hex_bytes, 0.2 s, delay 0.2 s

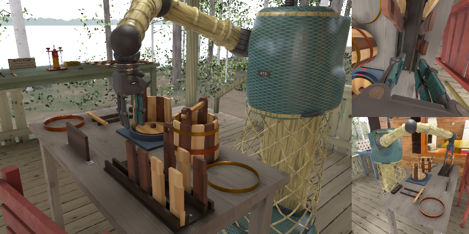R -131 282 808, 3 100 2, -85 3 -52, 34. Base. Camera 1271, 0 32 95, 100 -1 0

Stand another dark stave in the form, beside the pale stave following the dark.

8B886581D80C7F378DB17800800800
